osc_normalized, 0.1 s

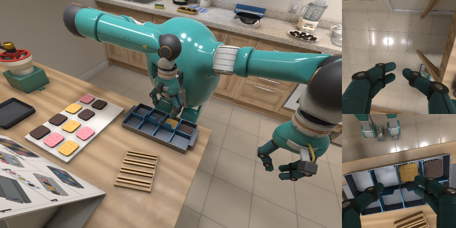R 342 110 77, 0 2 -100, 4 100 2, 57, tips 0 -37 145, 12 36 147, -12 36 147. L 435 481 152, -2 11 -99, 11 -99 -11, 12, tips 0 15 145, 12 -14 146, -12 -14 146. Base. Camera 758 337 510, -65 -31 -69, -50 86 8

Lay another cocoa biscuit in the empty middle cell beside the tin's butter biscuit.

[0.042, -0.142, -0.002, -0.001, 0.004, -0.178, 0.18, 0.000, 0.000, 0.000, 0.000, 0.000, 0.000, 0.000, 0.000, 0.000, 0.000, 0.000, 0.000, 0.000, 0.000, 0.000, 0.81, 0.000, 0.000, 0.000, 0.000, 0.000, 0.000, 0.000, 0.000, 0.000, 0.000, 0.000, 0.000]
